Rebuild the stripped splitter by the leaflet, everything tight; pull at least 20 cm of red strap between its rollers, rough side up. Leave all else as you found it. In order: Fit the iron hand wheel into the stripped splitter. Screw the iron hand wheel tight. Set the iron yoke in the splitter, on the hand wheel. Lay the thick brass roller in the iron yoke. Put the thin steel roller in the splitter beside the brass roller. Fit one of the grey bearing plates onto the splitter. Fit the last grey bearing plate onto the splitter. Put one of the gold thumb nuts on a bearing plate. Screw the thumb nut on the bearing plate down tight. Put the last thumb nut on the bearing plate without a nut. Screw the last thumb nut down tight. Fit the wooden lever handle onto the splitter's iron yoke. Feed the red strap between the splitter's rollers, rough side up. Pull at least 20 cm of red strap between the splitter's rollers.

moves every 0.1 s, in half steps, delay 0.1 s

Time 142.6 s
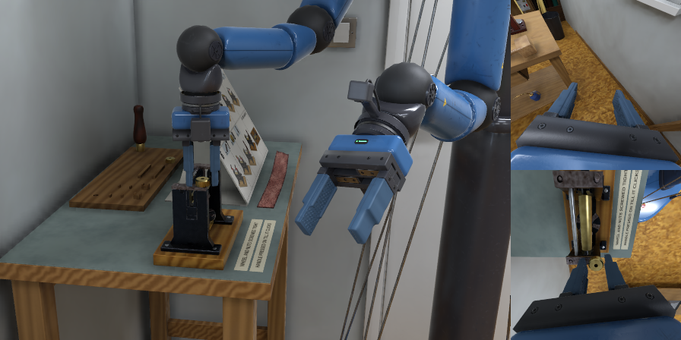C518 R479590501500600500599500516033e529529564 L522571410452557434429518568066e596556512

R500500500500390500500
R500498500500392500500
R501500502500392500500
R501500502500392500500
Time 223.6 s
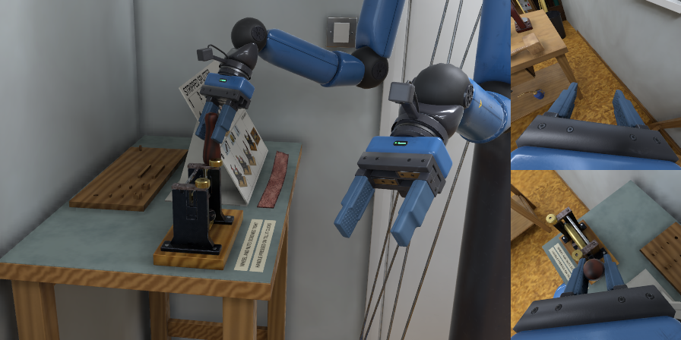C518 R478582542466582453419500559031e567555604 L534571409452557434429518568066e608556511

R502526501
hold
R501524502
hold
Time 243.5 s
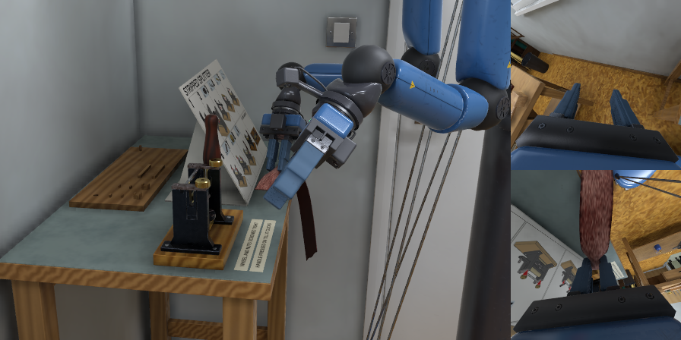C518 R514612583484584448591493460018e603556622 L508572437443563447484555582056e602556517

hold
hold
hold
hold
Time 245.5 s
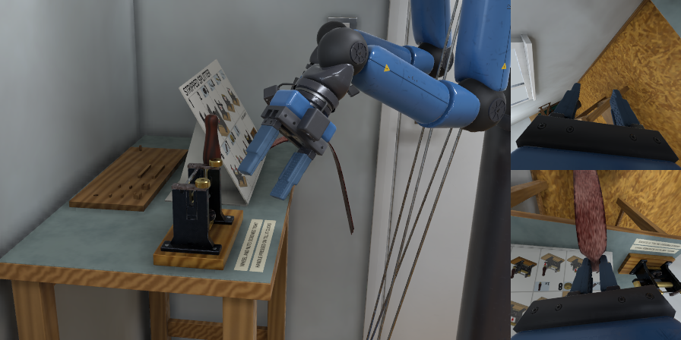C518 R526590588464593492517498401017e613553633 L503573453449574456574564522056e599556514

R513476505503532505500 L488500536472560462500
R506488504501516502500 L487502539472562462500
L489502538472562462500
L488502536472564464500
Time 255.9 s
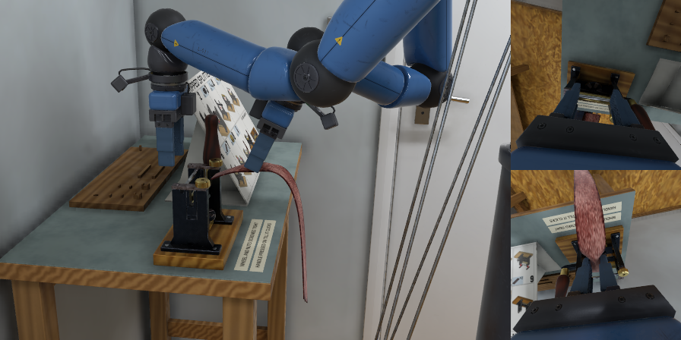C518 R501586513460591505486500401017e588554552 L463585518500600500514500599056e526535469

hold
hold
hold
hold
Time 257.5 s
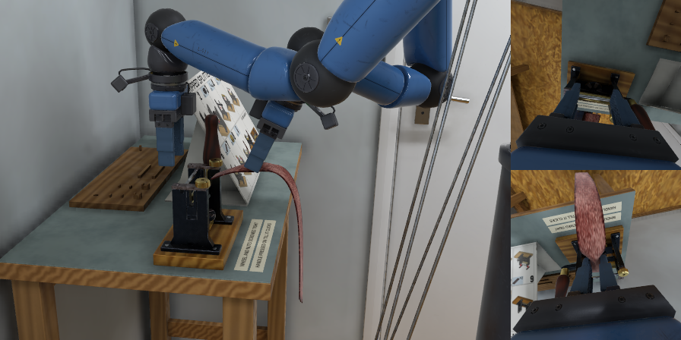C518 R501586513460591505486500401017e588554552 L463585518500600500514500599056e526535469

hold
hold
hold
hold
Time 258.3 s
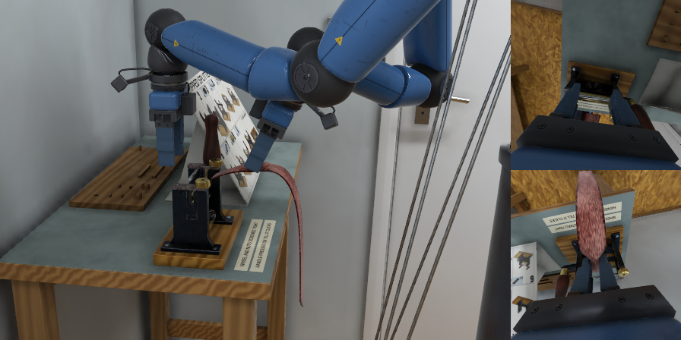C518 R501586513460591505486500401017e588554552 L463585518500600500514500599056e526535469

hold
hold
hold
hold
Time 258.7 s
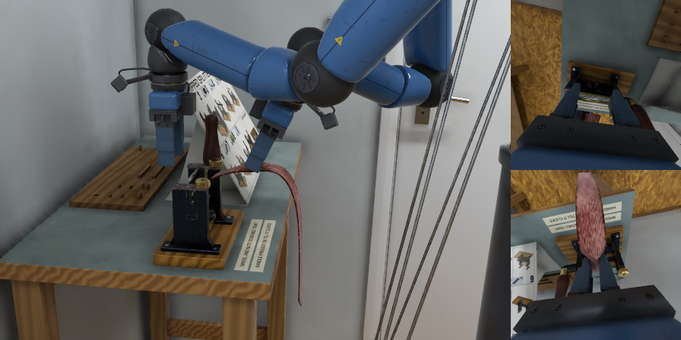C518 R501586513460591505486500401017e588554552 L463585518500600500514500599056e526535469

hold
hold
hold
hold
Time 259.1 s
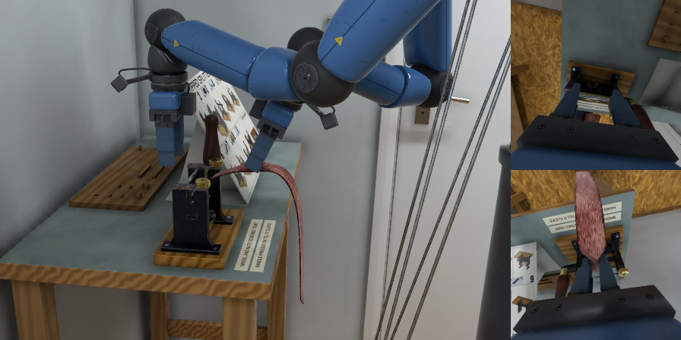C518 R501586513460591505486500401017e588554552 L463585518500600500514500599056e526535469

hold
hold
hold
hold
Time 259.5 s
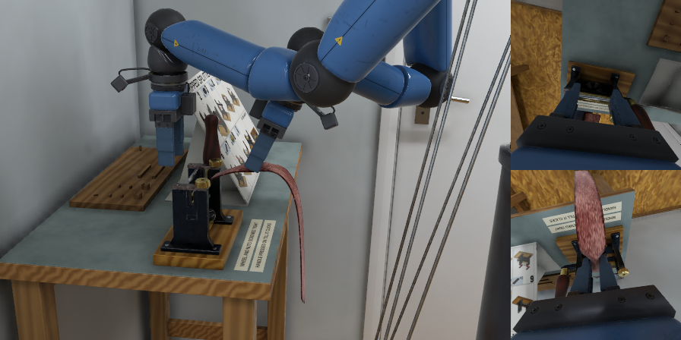C518 R501586513460591505486500401017e588554552 L463585518500600500514500599056e526535469

hold
hold
hold
hold
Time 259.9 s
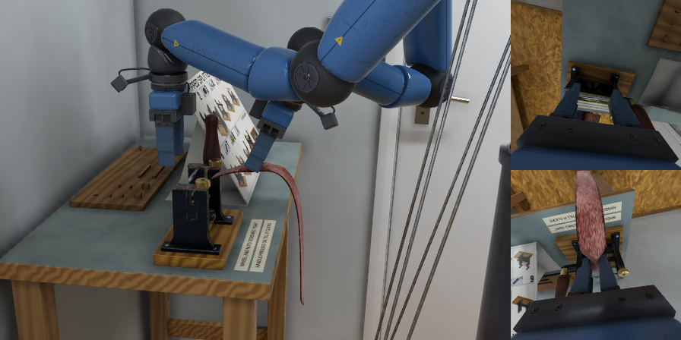C518 R501586513460591505486500401017e588554552 L463585518500600500514500599056e526535469

hold
R490506498
R478512498
R474512498
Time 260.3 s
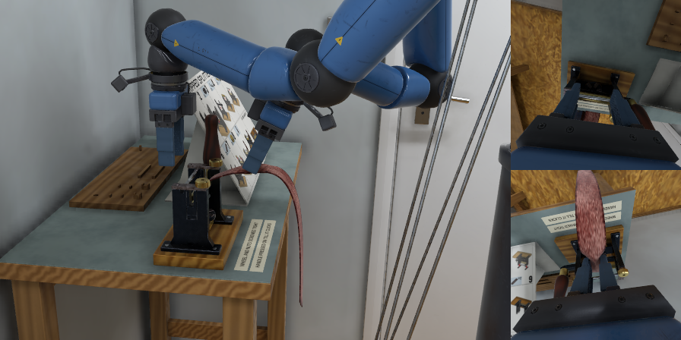C518 R499587513460591505486500401017e588554552 L463585518500600500514500599056e526535469

R473512500
R474512502
R475510504
R475510504
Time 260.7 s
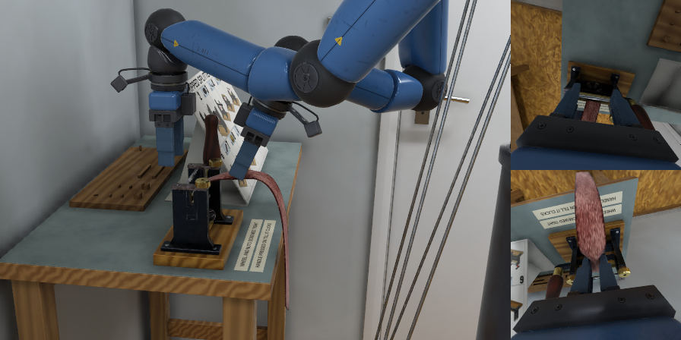C518 R493590513460591505486500401017e584555549 L463585518500600500514500599056e526535469

R475508504501500502500
R475508504502500508500
R477506503501500515500
R479506502502500521500
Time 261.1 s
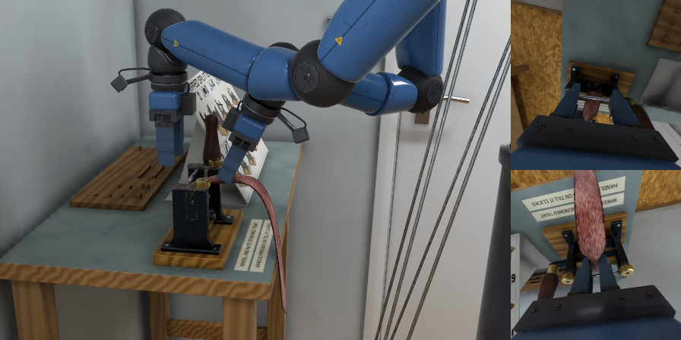C518 R487592514456590506486500401017e582556547 L463585518500600500514500599056e526535469

R477504503504500525500
R477504503504500525500
R479504504504500525500
R479502502504500525500
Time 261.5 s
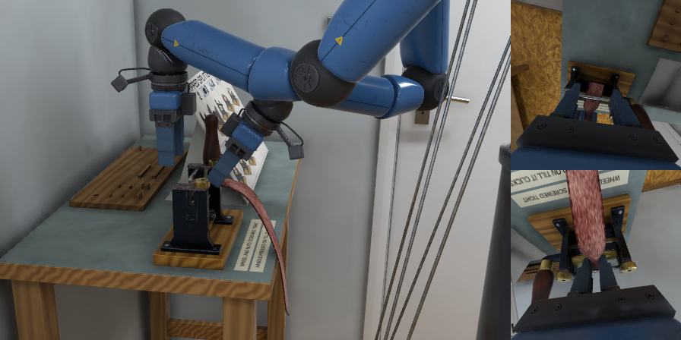C518 R482593515441580508486500401017e585555549 L463585518500600500514500599056e526535469

R480502501502500521500
R486502503501500515500
R492500502501500511500
R496498500
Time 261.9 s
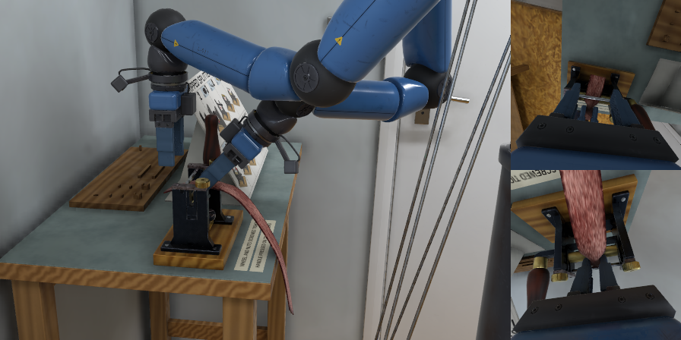C518 R478594515430571510486500401017e588554551 L463585518500600500514500599056e526535469

hold
hold
R500498500501500502500
hold
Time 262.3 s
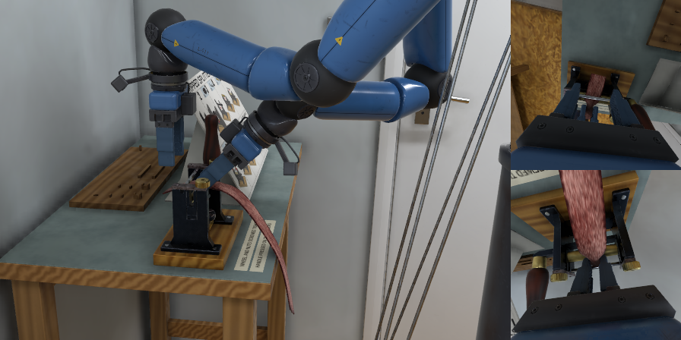C518 R478594515429570510486500401017e588554551 L463585518500600500514500599056e526535469

hold
hold
L509524500500502500500
L515548499
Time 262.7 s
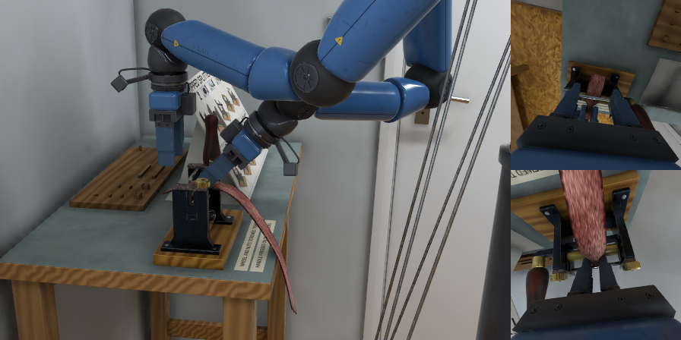C518 R478594515429570510486500401017e588554551 L463585518500600500514500599056e526535469

L515554499
L511548499
L506542499
L502536499
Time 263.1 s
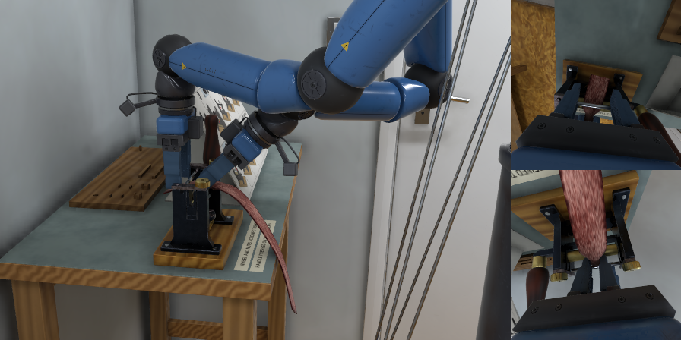C518 R478594515429570510486500401017e588554551 L466597518500600500514500599056e529538468

L500534500
L500530500
L500518500
hold
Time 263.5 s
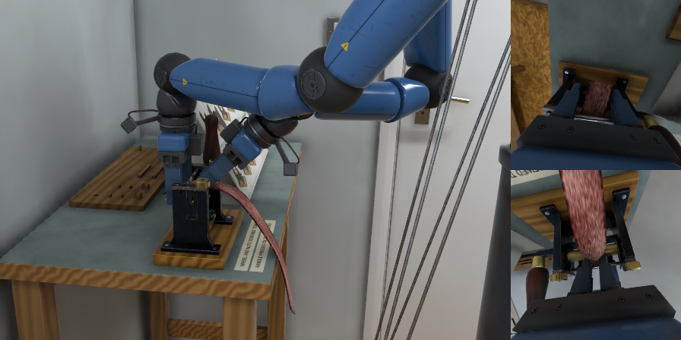C518 R478594515429570510486500401017e588554551 L467604518500600500514500599056e529538468

hold
L500498500500500500495
hold
hold
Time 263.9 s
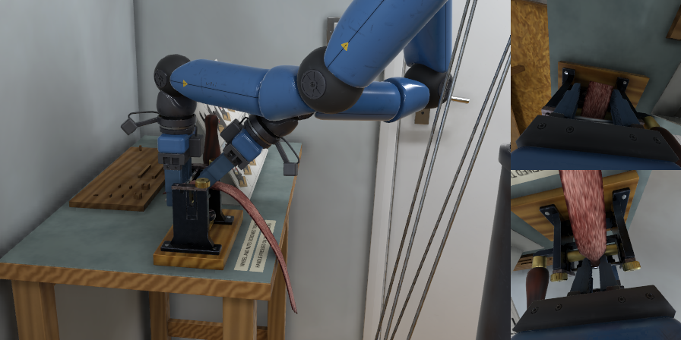C518 R478594515429570510486500401017e588554551 L466604518500600500514500599056e529538468

hold
hold
L500500500500500500495
hold
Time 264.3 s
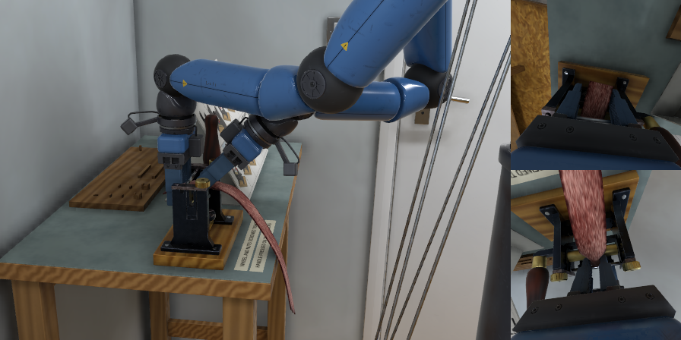C518 R478594515429570510486500401017e588554551 L466604518500600500514500599046e529537468

L500500500500500500495
hold
L502498499500500500495
hold
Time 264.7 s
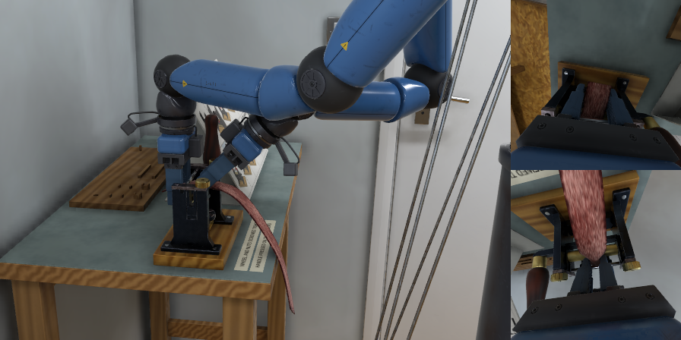C518 R478594515429570510486500401017e588554551 L466604518500600500514500599039e528537468

L500498500500500500495
hold
L500498500501500502495
hold
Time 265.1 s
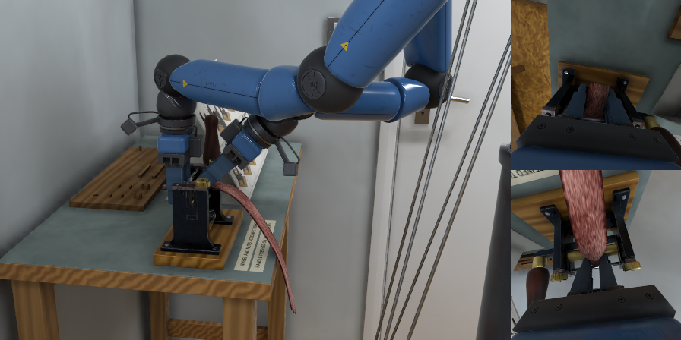C518 R478594515429570510486500401017e588554551 L466604518500600500515500599033e529538468

L500500500500500500495
hold
L501498502500500500495
hold
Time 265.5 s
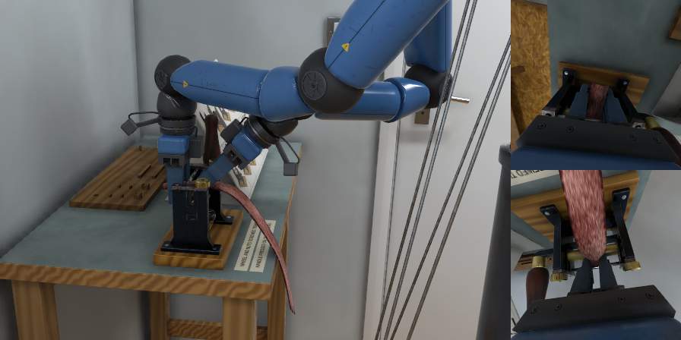C518 R478594515429570510486500401017e588554551 L466604518500600500515500599027e529538468

L500498500500500500495
hold
L500496500500500500495
hold
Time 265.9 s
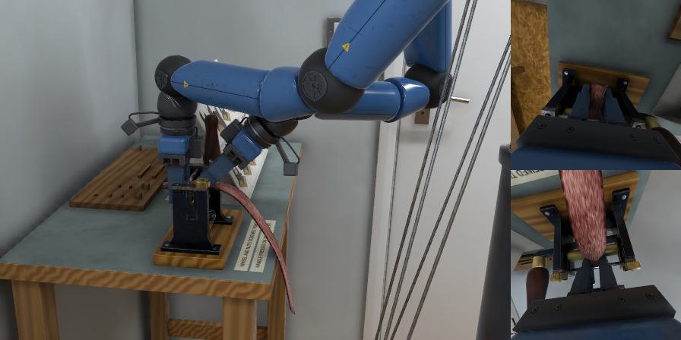C518 R478594515429570510486500401017e588554551 L466605518500600500515500599023e529538468

L500496500500500500495
hold
L498496501499498498495
hold
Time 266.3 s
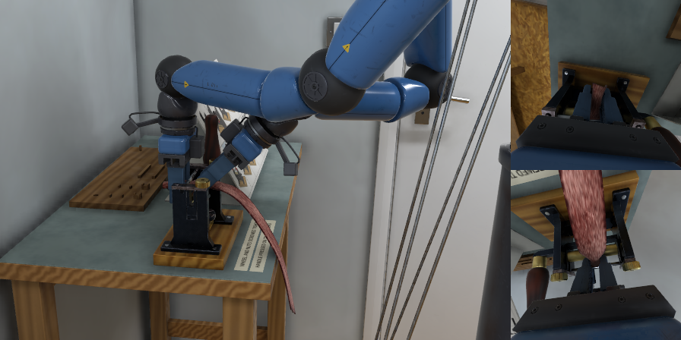C518 R478594515429570510486500401017e588554551 L467605518499600500515500599019e529538468

L500496500500500500495
hold
hold
L500496500500500500495
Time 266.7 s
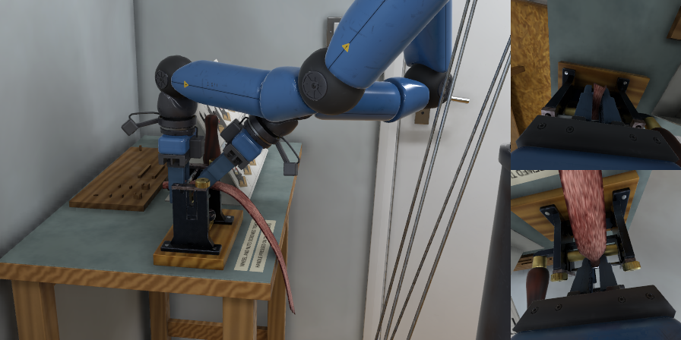C518 R478594515429570510486500401017e588554551 L466605518499600500514500599016e529538468

hold
L501496502499500498504
hold
R500500500500500500530
hold
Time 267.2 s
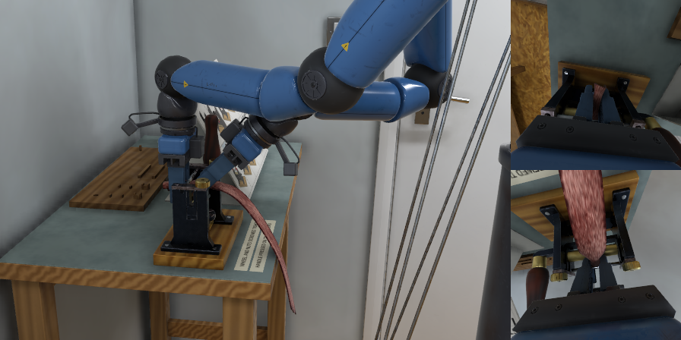C518 R478594515429570510486500401017e588554551 L467605518500600500515500599016e529538468

hold
hold
R500500500
L500496500
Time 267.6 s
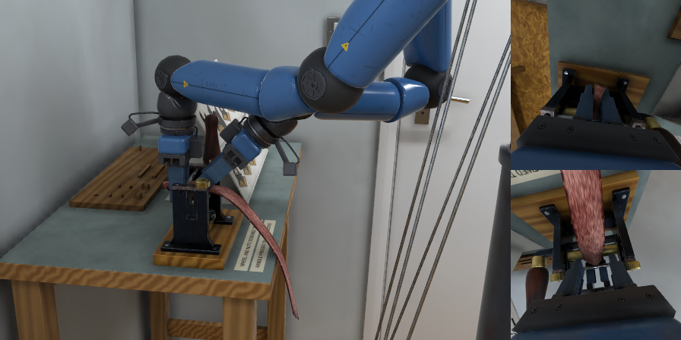C518 R478594515429570510486500401047e588554551 L467605518500600500515500599016e529538468

R504496500
R513486500499500498500
R524474499500500496500 L491494500502500504500
R536462499499500494500 L474488502502500508500
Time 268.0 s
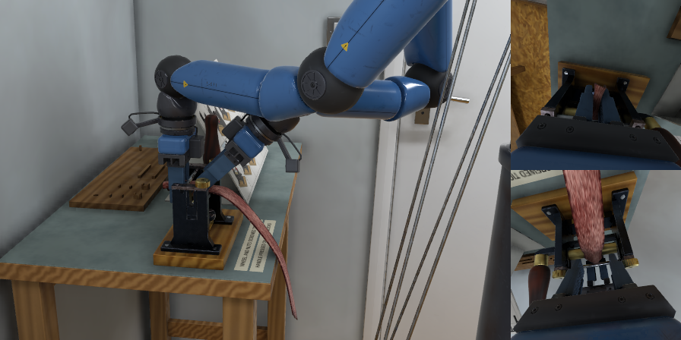C518 R480592515430570510486500401047e588554552 L466605518500600500515500599016e529538468

R540456508499500494500 L462480504502500512500
R536458522500498491500 L455474505501500515500
R528464537501496488500 L455468505503500519500
R521468554500496487500 L457458504502500521500
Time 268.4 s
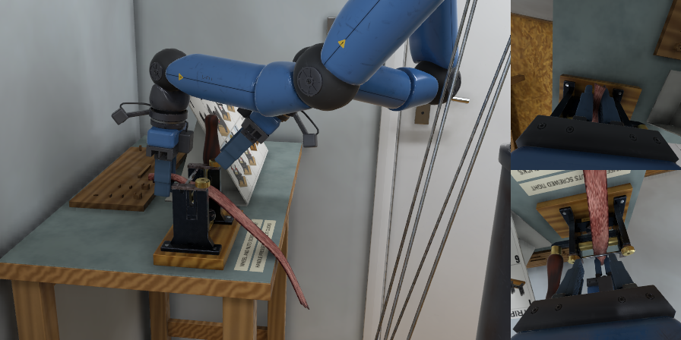C518 R488583518434575509488501401047e593553555 L458601519489599502515500599015e527536469

R519472567499494485500 L456450502503498523500
R515472573499494485500 L456444502502498526500
R515474573499494485500 L456444502503500528500
R514474574499494485500 L454444503503500528500
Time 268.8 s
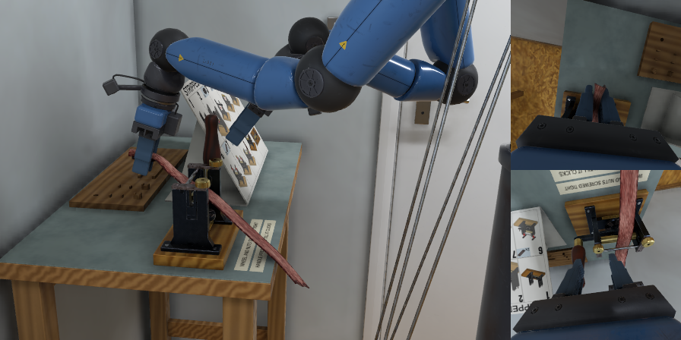C518 R492577533443582505492501400047e599552550 L448589520470595504514500599015e528537468

R511476564500494487500 L458450502503498523500
R508484546500496491500 L470464502502498517500
R503492528500498496500 L483478502501500511500
R502496512 L494490501
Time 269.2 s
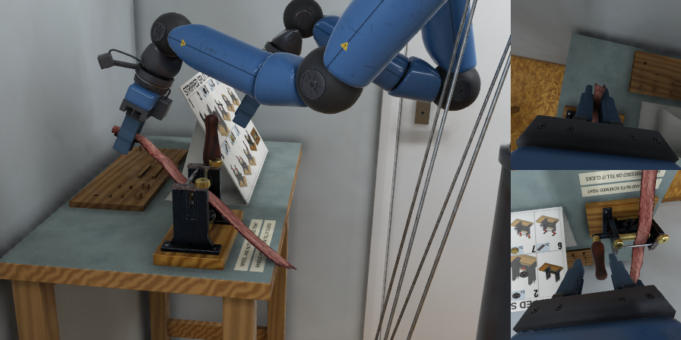C518 R494572546450586502496500400047e598553541 L440580520456589505513500599015e528537468

R502498504502500499500
hold
hold
R500502500 L500502500
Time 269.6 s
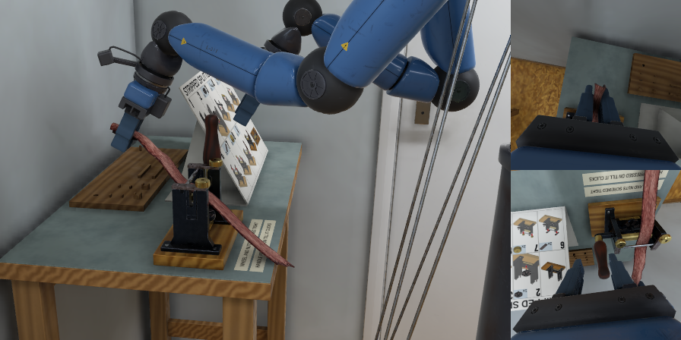C518 R494572547450587502497500400047e597553540 L439579520455589506513500599015e528538468

R500512500e498512501 L500510500e500510500
R500524500e498526501 L500524500e500524500
R500534500e498538501 L500536500e500536500
R500544500e500540500 L500544500e500542500
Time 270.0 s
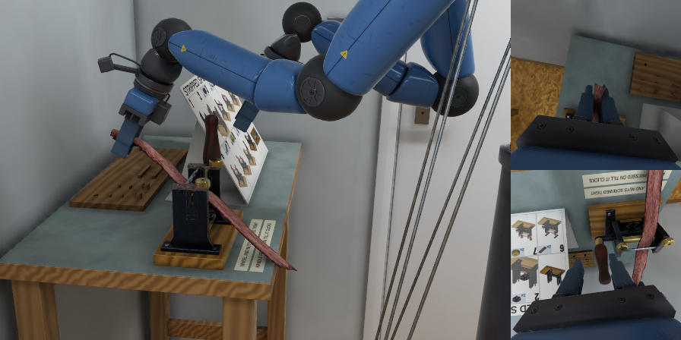C518 R494576547450587502497500400047e597555540 L439583520455589506513500599015e528540468

R500554500e504540500 L500552500e502544499
R502548499e502540499 L502548499e502542499
R502538499e500540500 L502540499e500542500
R500538500e497542499 L500538500e500540500
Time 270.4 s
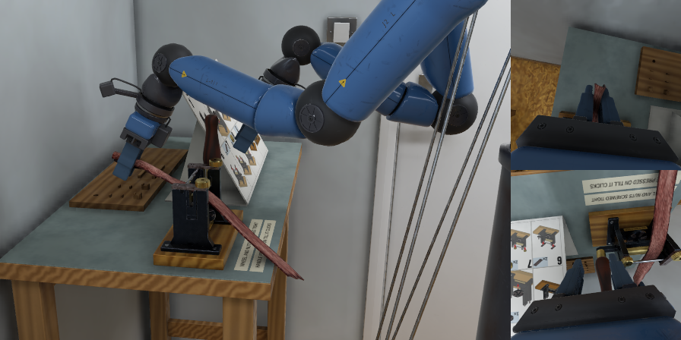C518 R494587547450587502497500400047e598565540 L439594520455589506513500599015e528550468

R500538500e497542499 L500540500500500500504e500540500
R500542500e500540500 L500542500e500542500
R500542500e500542500 L500542500e502542499
R500540500e498542501 L500542500e502542499
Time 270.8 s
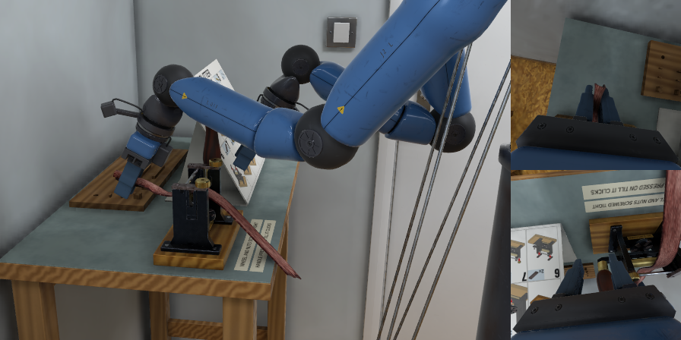C518 R494596547450587502497500400047e598574540 L439603520455589506513500599015e528559468

R500538500e497542499 L500540500e500542500
R500540500e498542501 L500540500e500542500
R500540500e500542500 L500540500e502542499
R500534500e496542500 L500534500e500542500
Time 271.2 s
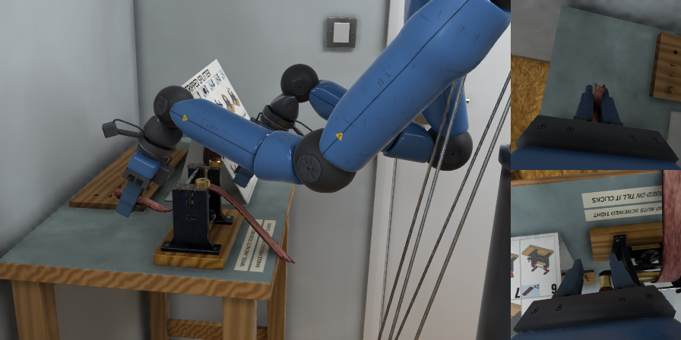C518 R494605547450587502497500400047e597583540 L439613520455589506513500599015e528568468

R502522499e493538499 L500522500e500536500
R502510499
L500500500
hold
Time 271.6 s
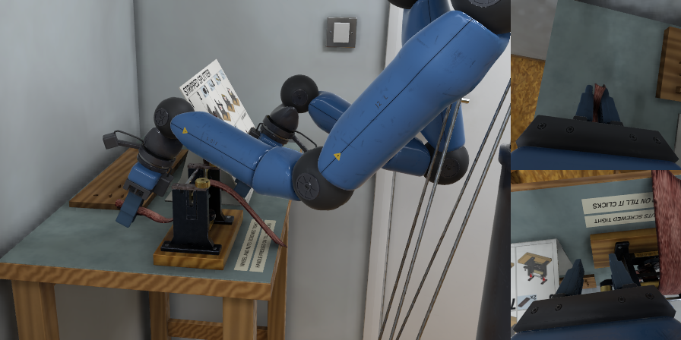C518 R494609546450587502497500400047e597591540 L439617520455589506513500599015e528575468

hold
hold
L485506501502500504500
L468510503501500506500
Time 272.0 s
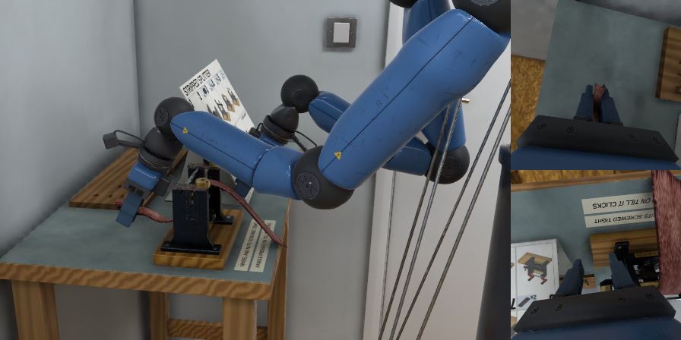C518 R494609546450587502497500400047e597590540 L439617520455589506513500599015e528575468

L453514504501498511500
L440518506502498512500
L436518506503500514500
L437516505503500514500
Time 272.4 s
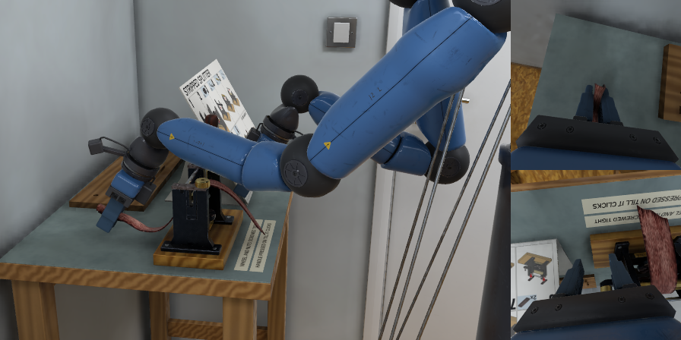C518 R494610546450587502497501400047e597590540 L427620522448585506512500599015e523571470

L446514505502498512500
L453510504501500511500
L459508503500500509500
L465506502502500508500
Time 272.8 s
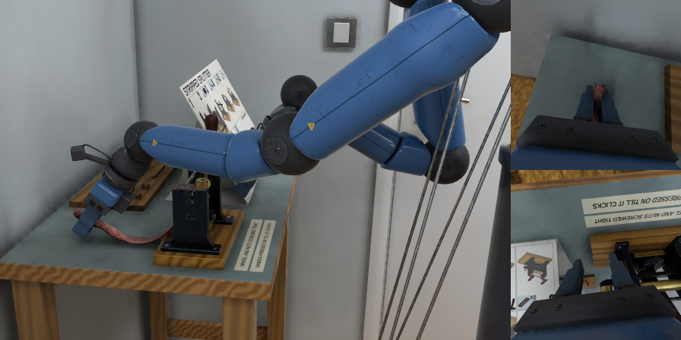C518 R494610546450587502497501400047e597590540 L416623523441580507512500599015e516563473

L479502502
hold
hold
hold
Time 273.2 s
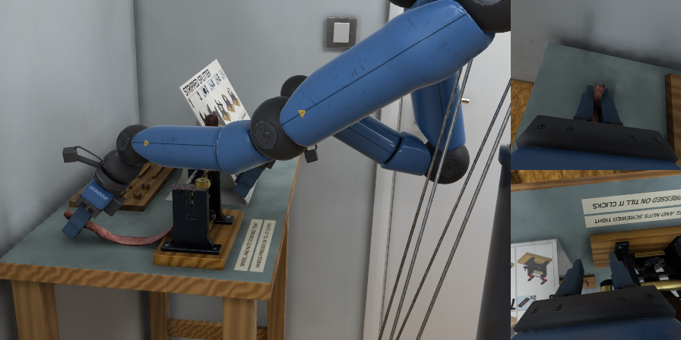C518 R494610546450587502497500400047e597590540 L412624523439579508512500599015e512558475

hold
hold
hold
hold
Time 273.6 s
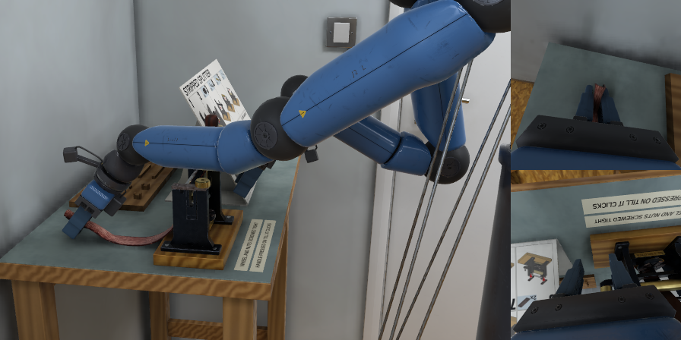C518 R494610546450587502497500400047e597590540 L412624523439579508512500599015e512558475

hold
hold
hold
hold
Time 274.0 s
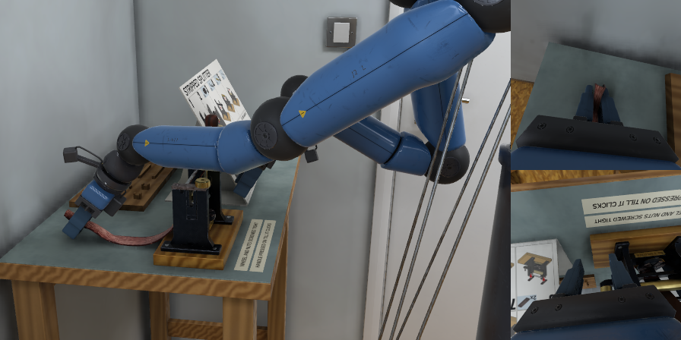C518 R494610546450587502497500400047e597590540 L412624523439579508512500599015e512558475

hold
L500500500500500500540
L502500499500500500540
L502500499500500500540
L500500500500500500538
hold
